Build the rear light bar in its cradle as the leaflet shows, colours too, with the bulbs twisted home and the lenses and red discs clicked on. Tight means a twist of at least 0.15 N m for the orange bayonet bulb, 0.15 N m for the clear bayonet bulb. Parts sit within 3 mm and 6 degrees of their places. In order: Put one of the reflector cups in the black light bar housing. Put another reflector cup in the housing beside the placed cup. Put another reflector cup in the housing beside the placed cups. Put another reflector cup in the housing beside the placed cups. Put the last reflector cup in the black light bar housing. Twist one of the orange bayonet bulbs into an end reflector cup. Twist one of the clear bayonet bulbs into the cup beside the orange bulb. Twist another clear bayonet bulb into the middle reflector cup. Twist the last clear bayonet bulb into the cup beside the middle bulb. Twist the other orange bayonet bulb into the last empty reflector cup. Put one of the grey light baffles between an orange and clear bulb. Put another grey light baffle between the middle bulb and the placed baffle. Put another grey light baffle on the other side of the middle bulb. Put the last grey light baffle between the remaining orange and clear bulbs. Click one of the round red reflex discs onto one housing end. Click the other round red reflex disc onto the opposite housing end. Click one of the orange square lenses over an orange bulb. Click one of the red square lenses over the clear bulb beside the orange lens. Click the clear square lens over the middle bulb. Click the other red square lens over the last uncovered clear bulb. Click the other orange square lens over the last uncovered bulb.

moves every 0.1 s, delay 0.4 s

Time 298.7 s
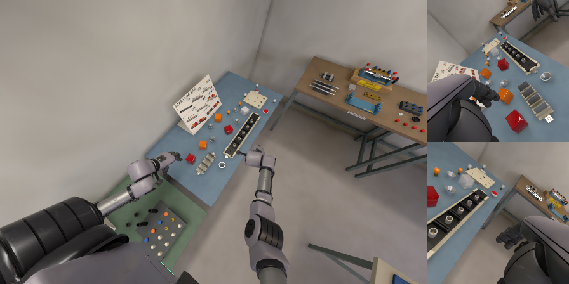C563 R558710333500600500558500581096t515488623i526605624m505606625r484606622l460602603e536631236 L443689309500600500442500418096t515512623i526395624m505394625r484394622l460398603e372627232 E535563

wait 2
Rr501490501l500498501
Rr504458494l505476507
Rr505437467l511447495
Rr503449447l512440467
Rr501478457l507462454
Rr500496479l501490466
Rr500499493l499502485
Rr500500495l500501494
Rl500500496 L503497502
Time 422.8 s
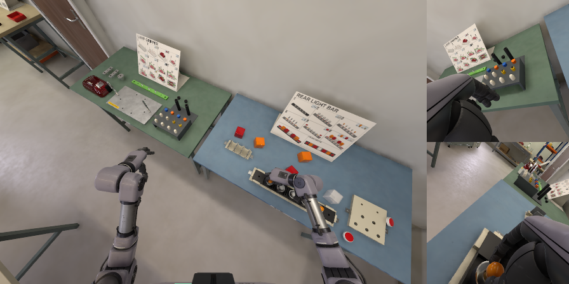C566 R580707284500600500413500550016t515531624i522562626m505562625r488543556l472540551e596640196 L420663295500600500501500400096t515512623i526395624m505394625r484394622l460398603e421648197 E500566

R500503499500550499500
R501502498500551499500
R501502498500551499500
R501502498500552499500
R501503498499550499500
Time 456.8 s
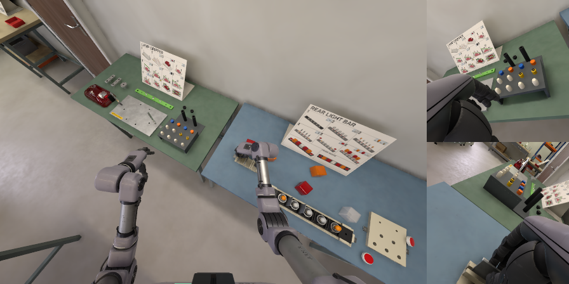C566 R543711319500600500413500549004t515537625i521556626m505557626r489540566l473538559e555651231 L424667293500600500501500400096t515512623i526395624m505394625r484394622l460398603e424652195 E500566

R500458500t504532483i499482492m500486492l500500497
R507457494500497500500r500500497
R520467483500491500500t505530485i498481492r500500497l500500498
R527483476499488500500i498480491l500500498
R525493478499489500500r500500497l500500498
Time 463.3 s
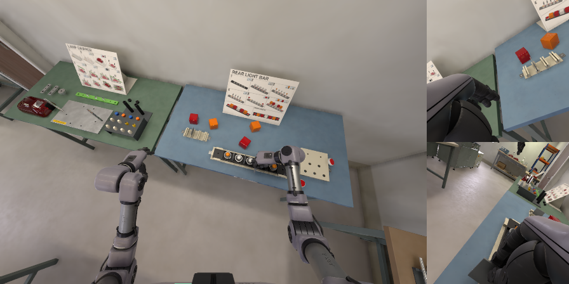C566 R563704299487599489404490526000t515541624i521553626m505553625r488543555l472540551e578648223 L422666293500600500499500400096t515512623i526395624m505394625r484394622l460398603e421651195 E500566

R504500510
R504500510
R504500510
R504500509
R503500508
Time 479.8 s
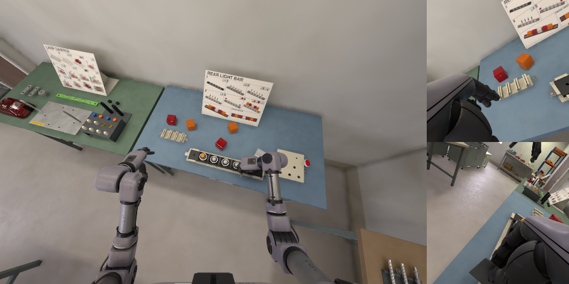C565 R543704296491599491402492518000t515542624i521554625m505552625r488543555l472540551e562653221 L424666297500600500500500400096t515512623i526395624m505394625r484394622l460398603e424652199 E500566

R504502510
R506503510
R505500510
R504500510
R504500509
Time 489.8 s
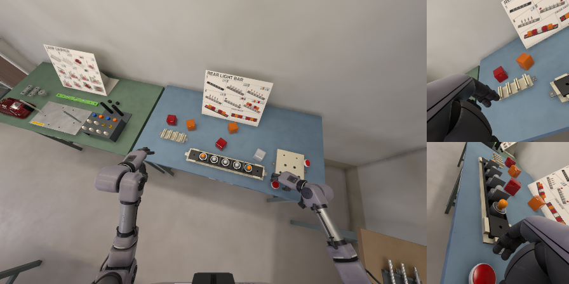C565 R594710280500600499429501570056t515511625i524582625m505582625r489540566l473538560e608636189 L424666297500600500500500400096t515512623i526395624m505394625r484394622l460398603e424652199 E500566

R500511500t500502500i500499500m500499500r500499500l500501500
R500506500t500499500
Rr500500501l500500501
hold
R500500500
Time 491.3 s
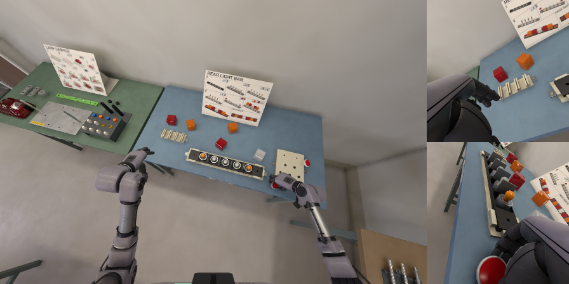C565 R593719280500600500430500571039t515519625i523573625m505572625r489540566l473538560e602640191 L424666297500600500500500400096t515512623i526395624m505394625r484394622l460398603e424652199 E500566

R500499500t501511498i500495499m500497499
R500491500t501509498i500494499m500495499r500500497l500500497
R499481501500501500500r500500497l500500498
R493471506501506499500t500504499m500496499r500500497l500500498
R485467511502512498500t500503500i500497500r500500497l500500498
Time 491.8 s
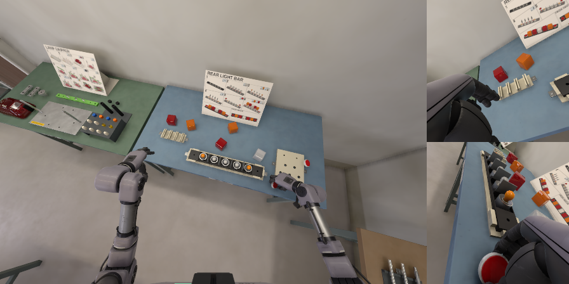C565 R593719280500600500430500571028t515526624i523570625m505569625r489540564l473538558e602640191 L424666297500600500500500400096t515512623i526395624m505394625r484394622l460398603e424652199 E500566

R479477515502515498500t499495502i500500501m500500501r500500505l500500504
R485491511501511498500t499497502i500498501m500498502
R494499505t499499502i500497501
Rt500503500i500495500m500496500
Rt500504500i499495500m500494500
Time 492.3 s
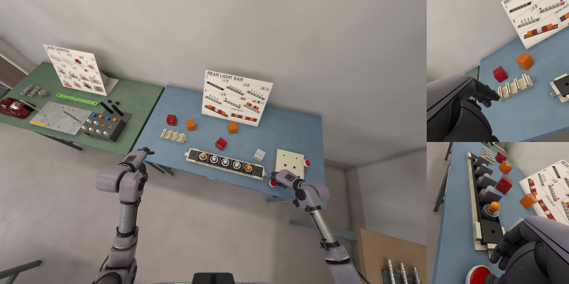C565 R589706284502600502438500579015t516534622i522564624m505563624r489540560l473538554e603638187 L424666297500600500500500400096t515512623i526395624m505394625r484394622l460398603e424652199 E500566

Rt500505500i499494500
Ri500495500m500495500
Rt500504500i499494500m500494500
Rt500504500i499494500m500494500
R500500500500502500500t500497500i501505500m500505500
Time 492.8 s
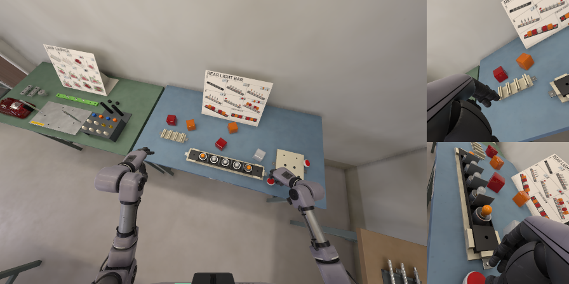C565 R586705286504600502444500583010t515533624i521559626m505558626r489540566l473538559e597642187 L424666297500600500500500400096t515512623i526395624m505394625r484394622l460398603e424652199 E500566

R499500500501505499500t500492500i501509499m500511499
R498500500501508498500t500489500i501513500m500514500
R498500501502513497500t500489500i501514500m500512500
R498500502502517495500t500489500i501513500m500511500
R498500501502518495500t500489500i501512500m500511500
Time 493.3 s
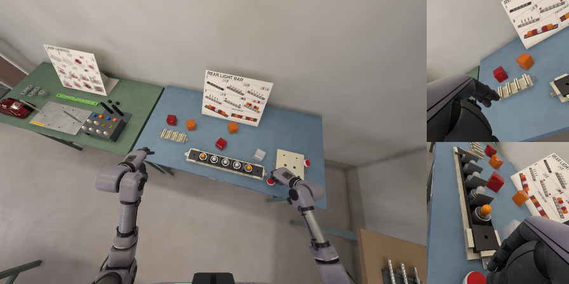C565 R587705286504600502445500584003t515536624i521555626m505555625r489540566l473538559e597642186 L424666297500600500500500400096t515512623i526395624m505394625r484394622l460398603e424652199 E500566

R497500502502519495500t500488500i501511500m500511500
R498500502502519494500t500488500i501511500m500511500
R497500502501519494500t500491500i501508500m500509500
R498500502501518494500
R498500503500518494500
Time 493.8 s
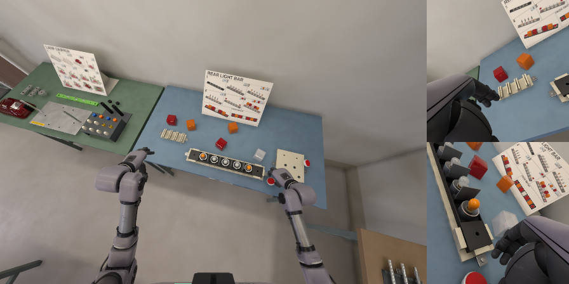C565 R586705286511599503469500595041t515519624i523575626m505575625r489540566l473538559e585646183 L424666297500600500500500400096t515512623i526395624m505394625r484394622l460398603e424652199 E500566

R498500503500519494500
R497500503500519494500
R498501503499519494500
R498501502498519494500
R498500503498518494500
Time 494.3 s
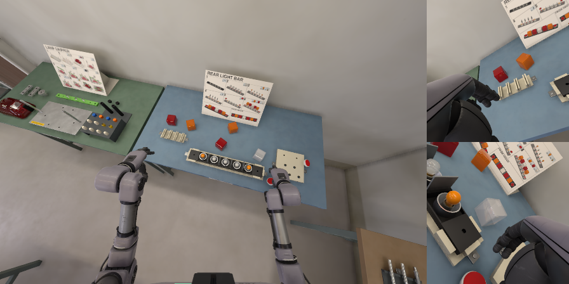C565 R585705287521598499503500600061t515509624i524585626m505585625r489540566l473538559e566651183 L424666297500600500500500400096t515512623i526395624m505394625r484394622l460398603e424652199 E500566

R498500503498518495500
R499500503498518495500
R499501503498518495500
R498502503497518495500
R499504503497515496500
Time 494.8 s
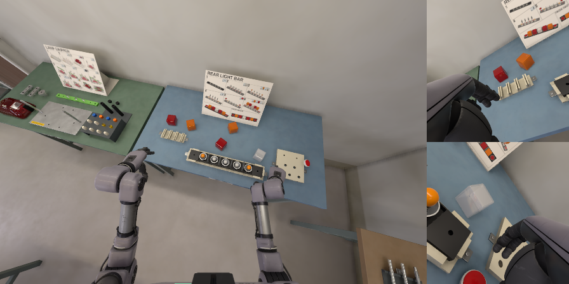C565 R585705288529595488537500593061t515509624i524585626m505585625r489540566l473538559e551653191 L424666297500600500500500400096t515512623i526395624m505394625r484394622l460398603e424652199 E500566

R499508502498511497500
R500509501499506498500
hold
hold
hold
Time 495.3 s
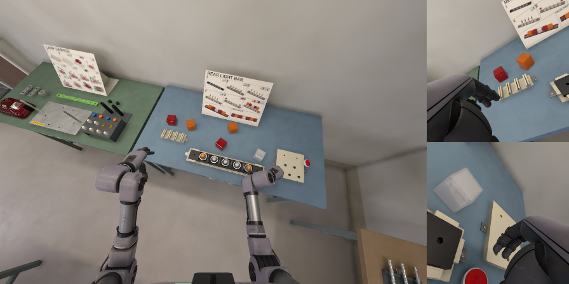C565 R584706289530592475564500577061t515509624i524585626m505585625r489540566l473538559e544654201 L424666297500600500500500400096t515512623i526395624m505394625r484394622l460398603e424652199 E500566

hold
hold
R502505498499501501500t500502500i500499500m500499500
R503510497i500501500
R504513497499500501500t500506500i500498500m500497500r500500499
R504513496t500501500i500499500m500499500r500499500
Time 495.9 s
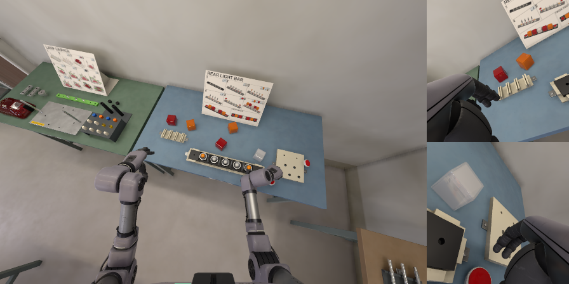C565 R584708289531591473567500575061t515509624i524585626m505585625r489540566l473538559e544654204 L424666297500600500500500400096t515512623i526395624m505394625r484394622l460398603e424652199 E500566

R504513496t500501500i500500499r500499500
R504514496t500505500i500498500m500497500r500500499l500500499
R504512496t500499500m500498500r500501500l500500501
R504511496
R502506498t500497500r500500501l500500501
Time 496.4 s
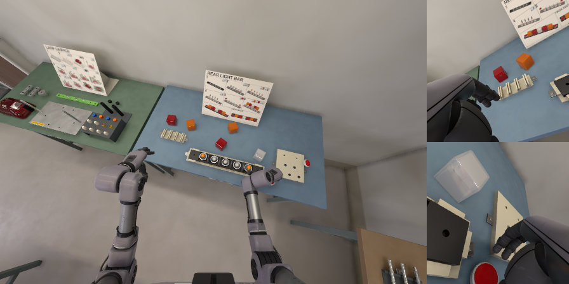C565 R586714287529591472567502574056t515512624i524584626m505583625r489540566l473538559e546654203 L424666297500600500500500400096t515512623i526395624m505394625r484394622l460398603e424652199 E500566

hold
hold
Rt500502500i500498500m500498500
Rt500505500i500495500m500495500
Rm500495500
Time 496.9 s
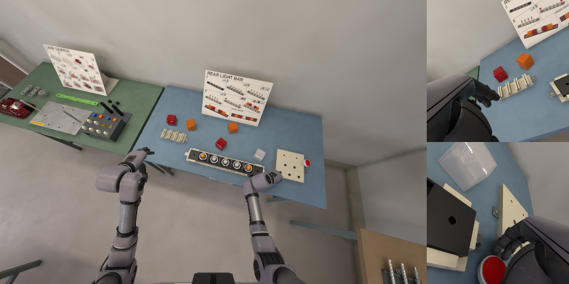C565 R587719286529591472567502574055t515512625i524582626m505582625r489540566l473538560e549654203 L424666297500600500500500400096t515512623i526395624m505394625r484394622l460398603e424652199 E500566

Rt500504500i500495500m500495500
Rt500504500i499494500m500495500
Rt500504500i499494500m500495500
Rt500500499i499494500m500495500
Rt500503499i500498499m500499499
Rt501508499i500497499m500498499r500500498l500500498
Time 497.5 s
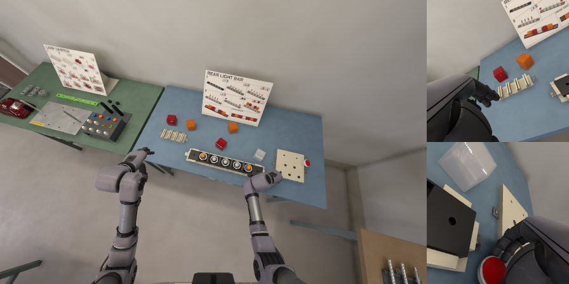C565 R587719286529591472567502574044t515517625i523576626m505576625r489540566l473538560e549654203 L424666297500600500500500400096t515512623i526395624m505394625r484394622l460398603e424652199 E500566

Rt501513499i500497499m500498499r500500497
Ri500496499m500497499r500500497l500500497
Ri500494499m500495499r500500497
Rr500500497l500500498
Rr500500497l500500498
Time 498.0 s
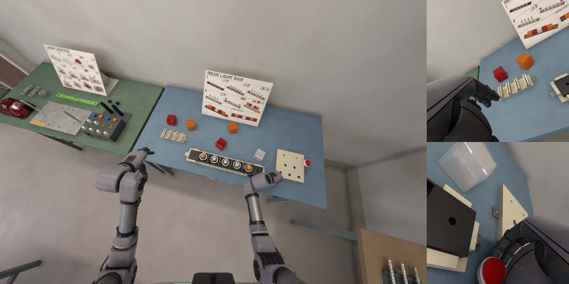C565 R587719286529591472567502574040t515517624i523573625m505573625r489540565l473538559e549654203 L424666297500600500500500400096t515512623i526395624m505394625r484394622l460398603e424652199 E500566

Rr500500497l500500498
R500499500
R500492500r500501497l500501498
R499485500
R499482500503501503500
R500483500506501506500r500501499l500501498
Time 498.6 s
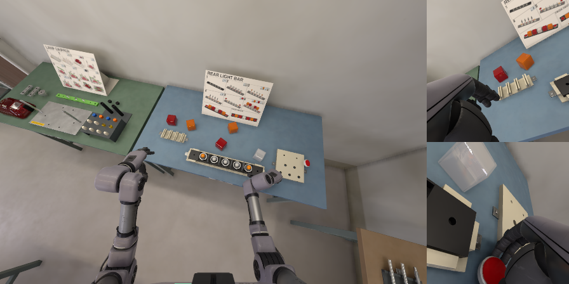C565 R587719286529591472567502574040t515518625i523573625m505573625r489540560l473538555e549654203 L424666297500600500500500400096t515512623i526395624m505394625r484394622l460398603e424652199 E500566

R503486498510500510500
R503488498512500513500
R503489497513500514500r500501499l500501499
R502490498512500513500
R502492499510500510500
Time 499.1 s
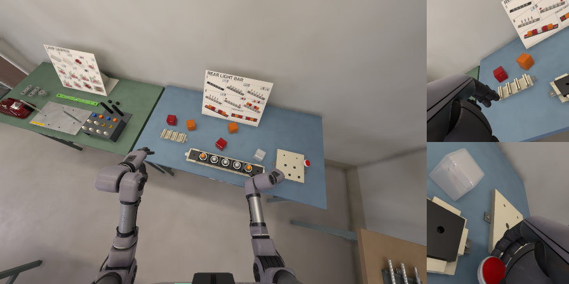C565 R587712286525594476568501574040t515518625i523573625m505573625r488541557l473539553e549654200 L424666297500600500500500400096t515512623i526395624m505394625r484394622l460398603e424652199 E500566

R501495500507500507500
R500497500
hold
hold
hold
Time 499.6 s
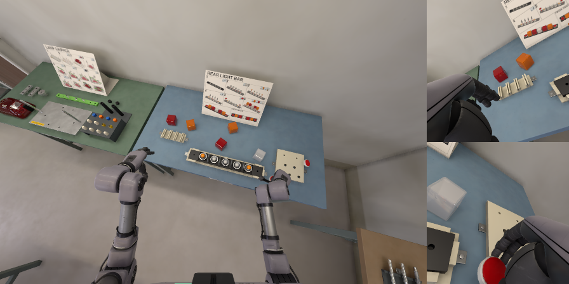C565 R587707286503600496567500574040t515518625i523573625m505573625r488543556l472540551e557653189 L424666297500600500500500400096t515512623i526395624m505394625r484394622l460398603e424652199 E500566

R496500503500497499500
R490500508499493498500
R483500514498489497500
R478500518497485496500
R475500520497482495500
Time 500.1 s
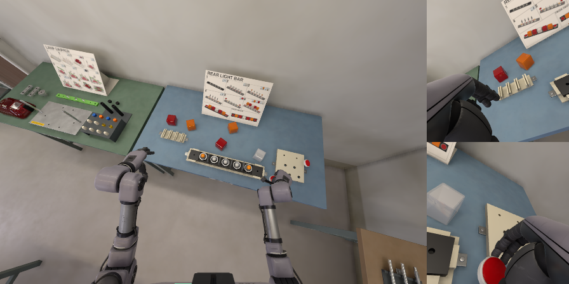C565 R587706286500600499567500574040t515518625i523573625m505573625r488543556l472540551e559652187 L424666297500600500500500400096t515512623i526395624m505394625r484394622l460398603e424652199 E500566

R474501521497481495500
R475504520497482495500
R476507519498483495500
R483514512499488497500
R492518505500494499500
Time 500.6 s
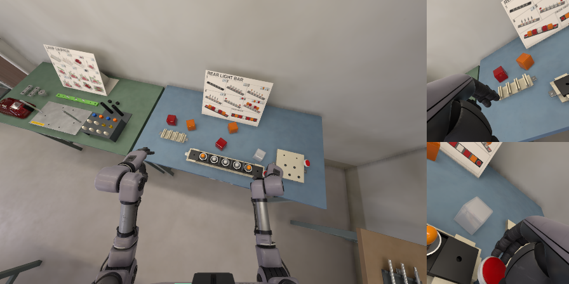C565 R577706294508600496546500589040t515518625i523573625m505573625r488543556l472540551e550653194 L424666297500600500500500400096t515512623i526395624m505394625r484394622l460398603e424652199 E500566

R499513501
R500505500500500500500
hold
hold
hold
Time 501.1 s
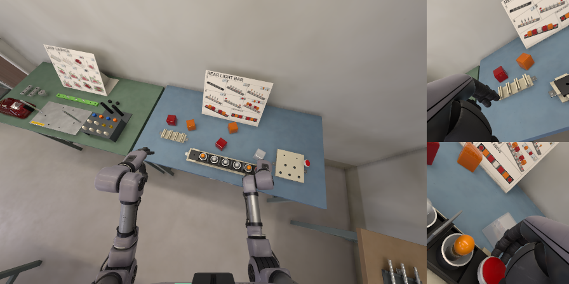C565 R569713301515599496526500597040t515518625i523573625m505573625r488543556l472540551e544653200 L424666297500600500500500400096t515512623i526395624m505394625r484394622l460398603e424652199 E500566

R501501500
R501503500
R500503500
R499503500501500500500
R499502500501500501500
R499502500501500503500
R501502500501500505500
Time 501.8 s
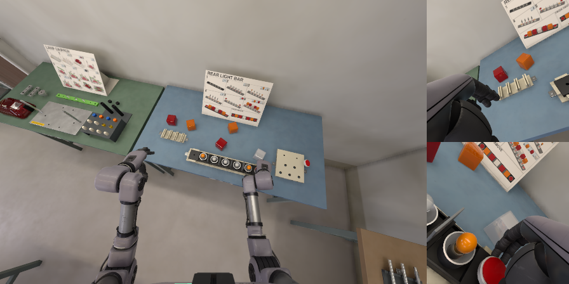C565 R569714301515599495526500597040t515518625i523573625m505573625r488543556l472540551e544653200 L424666297500600500500500400096t515512623i526395624m505394625r484394622l460398603e424652199 E500566

R503503499502500508500
R503503499502500509500
R503503499502500508500
R502503499501500505500
hold
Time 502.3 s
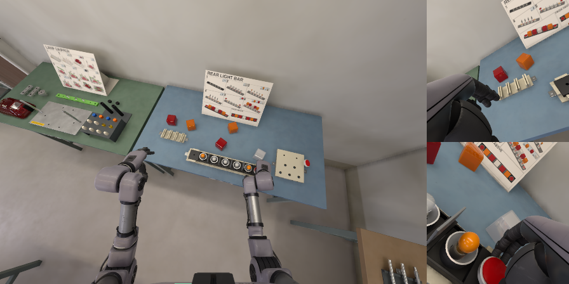C565 R569715301511599497526500597039t515518625i523573625m505573625r488543556l472540551e545654200 L424666297500600500500500400096t515512623i526395624m505394625r484394622l460398603e424652199 E500566

hold
R500502499500500500500
hold
R500500500t500505499i500497499m500498499
Rt500499500i500499500m500499500
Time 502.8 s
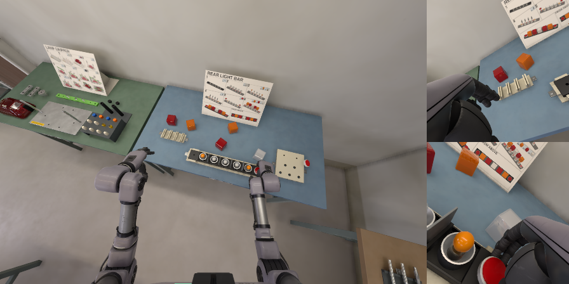C565 R569716301500600500526500597040t515518625i523573625m505572625r488543556l472540551e551654198 L424666297500600500500500400096t515512623i526395624m505394625r484394622l460398603e424652199 E500566

Ri500501500m500501500
hold
Rt501500500i500502500m500502500
Rt500499500m500502500
Rt500495500i501506500m500506500r500500501
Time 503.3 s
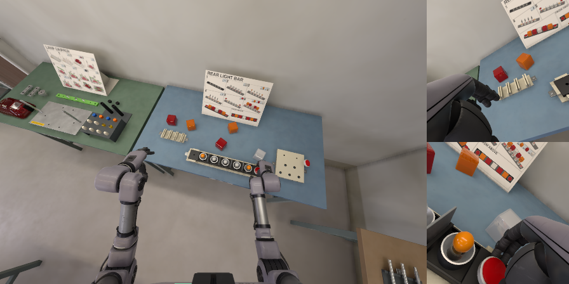C565 R569716301500600500526500597041t515517624i523573625m505573625r488543556l472540551e551654199 L424666297500600500500500400096t515512623i526395624m505394625r484394622l460398603e424652199 E500566

Rt500496500i501506500m500506500r500498505l500499504
Rt500499500i500504500r500499505l501497505
Rr500499505l501498506
R500496500r500499505l500499504
R500487499r500499505l500500503
